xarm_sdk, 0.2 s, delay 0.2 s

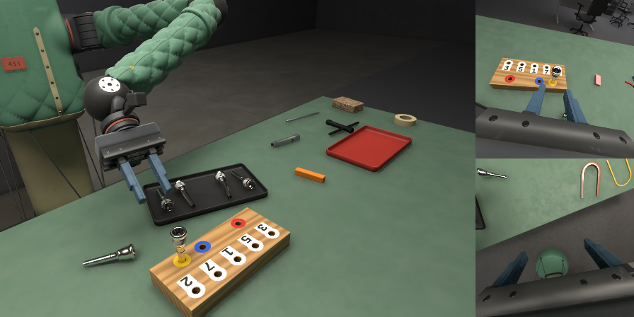R 762 -219 238, 0 0 -100, 0 -100 0, 110. L 1015 47 124, 83 0 -56, 0 -100 0, 36. Camera 1486 -118 445, -71 52 -48, 60 80 -1
right.set_servo_cartesian([761.7, -218.8, 237.7, -180.0, 0.1, 0.0])
right.set_gripper_position(850)
left.set_servo_cartesian([1014.7, 47.1, 124.5, 179.8, -56.0, -0.1])
left.set_gripper_position(279)

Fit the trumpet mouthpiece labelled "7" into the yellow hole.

finish()
